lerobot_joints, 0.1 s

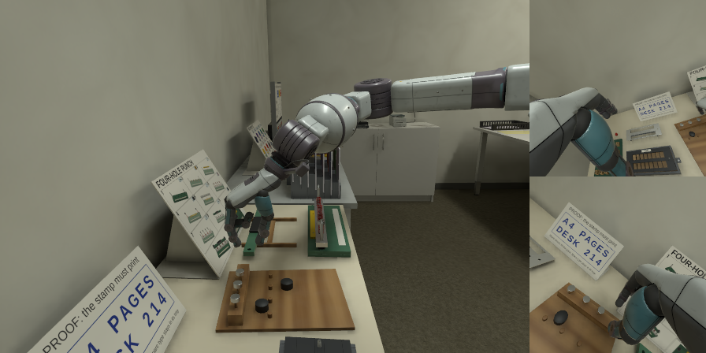R joints 112 44 -97 94 52 -59 64, 863 -187 130, 3 0 -100, 100 -1 3, 17, tips 21 32 153, 23 84 155, 9 54 92. L joints 136 41 -71 100 76 -103 61, 725 149 589, 0 0 -100, -99 -12 0, 119, tips 22 14 152, 30 -130 154, 6 -130 154. Torso joints 450. Camera 868 541 479, -7 -96 -26, -100 8 -4
{"right_j1.pos": 112.4, "right_j2.pos": 44.2, "right_j3.pos": -96.9, "right_j4.pos": 94.1, "right_j5.pos": 52.1, "right_j6.pos": -59.2, "right_j7.pos": 63.6, "right_grip.pos": 14, "right_thumb_x.pos": 20.9, "right_thumb_y.pos": 31.7, "right_thumb_z.pos": 152.9, "right_index_x.pos": 22.8, "right_index_y.pos": 84.1, "right_index_z.pos": 155.1, "right_middle_x.pos": 8.9, "right_middle_y.pos": 54.0, "right_middle_z.pos": 92.3, "left_j1.pos": 136.1, "left_j2.pos": 40.6, "left_j3.pos": -71.3, "left_j4.pos": 99.6, "left_j5.pos": 76.2, "left_j6.pos": -102.9, "left_j7.pos": 60.7, "left_grip.pos": 100, "left_thumb_x.pos": 21.5, "left_thumb_y.pos": 13.6, "left_thumb_z.pos": 151.9, "left_index_x.pos": 29.9, "left_index_y.pos": -129.6, "left_index_z.pos": 153.6, "left_middle_x.pos": 5.8, "left_middle_y.pos": -130.1, "left_middle_z.pos": 154.5, "t1.pos": 450.0}

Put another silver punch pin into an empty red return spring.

{"right_j1.pos": 110.7, "right_j2.pos": 41.3, "right_j3.pos": -96.9, "right_j4.pos": 90.4, "right_j5.pos": 50.4, "right_j6.pos": -57.7, "right_j7.pos": 64.1, "right_grip.pos": 14, "right_thumb_x.pos": 21.1, "right_thumb_y.pos": 31.4, "right_thumb_z.pos": 153.0, "right_index_x.pos": 22.8, "right_index_y.pos": 84.3, "right_index_z.pos": 155.1, "right_middle_x.pos": 8.9, "right_middle_y.pos": 54.0, "right_middle_z.pos": 92.4, "left_j1.pos": 136.0, "left_j2.pos": 40.6, "left_j3.pos": -71.3, "left_j4.pos": 99.7, "left_j5.pos": 76.2, "left_j6.pos": -102.9, "left_j7.pos": 60.9, "left_grip.pos": 100, "left_thumb_x.pos": 21.5, "left_thumb_y.pos": 13.6, "left_thumb_z.pos": 151.9, "left_index_x.pos": 29.9, "left_index_y.pos": -129.6, "left_index_z.pos": 153.6, "left_middle_x.pos": 5.8, "left_middle_y.pos": -130.1, "left_middle_z.pos": 154.5, "t1.pos": 451.3}
